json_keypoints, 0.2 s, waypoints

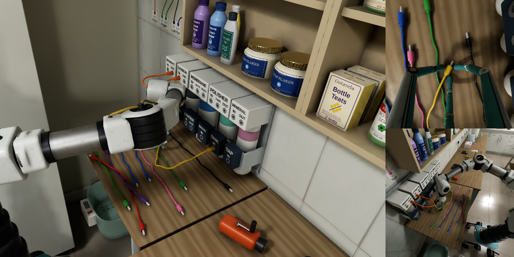R 662 18 17, 18 20 -96, 74 -68 0, 27, tips 0 -21 200, 17 10 200, -17 10 200. Base. Camera 126 -899 780, 51 67 -54, 82 -57 8
{"arm": {"points": [640.3, -6.5, 132.7, 644.8, 34.0, 17.4, 679.8, 1.9, 17.2], "thumb": [0.0, -20.5, 199.9], "index": [17.3, 9.8, 199.7], "middle": [-17.2, 10.1, 199.7]}, "base": [0.0, 0.0, 0.000]}

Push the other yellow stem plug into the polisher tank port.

{"arm": {"points": [640.1, -6.5, 125.6, 644.8, 34.1, 10.3, 679.8, 2.1, 10.2], "thumb": [0.0, -20.1, 200.1], "index": [17.6, 9.9, 199.8], "middle": [-17.6, 10.2, 199.7]}, "base": [-0.1, 0.1, 0.000]}
